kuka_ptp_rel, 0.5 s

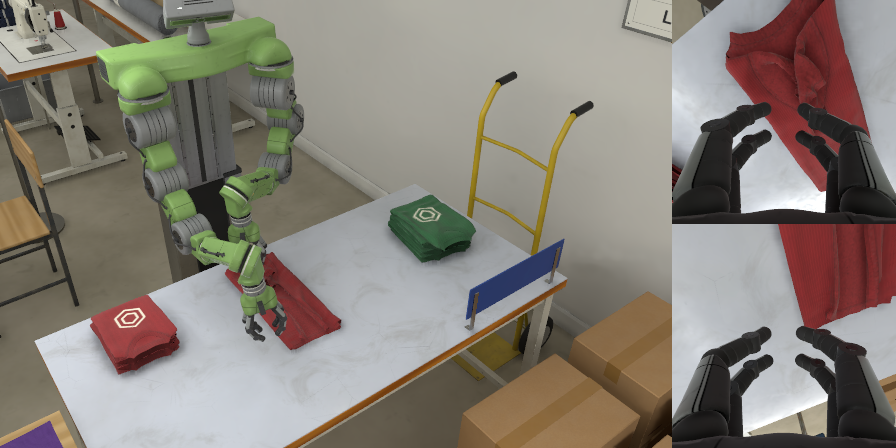R joints -3 14 21 78 135 140 60, 560 -137 87, 7 15 -99, 31 94 16, 27, tips 19 -21 147, 18 22 147, -18 21 146, -18 -22 146. L joints -52 -35 67 81 113 152 45, 285 -38 99, 3 6 -100, 53 85 6, 28, tips 19 22 147, 18 -22 147, -18 -23 146, -18 22 146. Torso joints 740. Base. Camera 1719 -737 1322, -67 48 -57, 58 81 -1

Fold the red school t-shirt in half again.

R: PTP_REL {A1 -1.88, A2 1.00, A3 2.20, A4 -4.09, A5 -3.17, A6 1.52, A7 -14.22}
R: GRIP(36.7)
R: SET_thumb({thumb_x 0.0, thumb_y -4.9, thumb_z -0.1})
R: SET_index({index_x 0.0, index_y 4.7, index_z -0.3})
R: SET_middle({middle_x 0.0, middle_y 4.6, middle_z -0.7})
R: SET_ring({ring_x 0.0, ring_y -4.7, ring_z -0.1})
L: PTP_REL {A1 8.14, A2 -1.25, A3 2.65, A4 -1.56, A5 3.24, A6 -2.80, A7 -13.00}
L: GRIP(36.1)
L: SET_thumb({thumb_x 0.0, thumb_y 4.0, thumb_z 0.0})
L: SET_index({index_x 0.0, index_y -3.6, index_z -0.6})
L: SET_middle({middle_x 0.0, middle_y -3.7, middle_z -0.5})
L: SET_ring({ring_x 0.0, ring_y 3.4, ring_z -0.6})
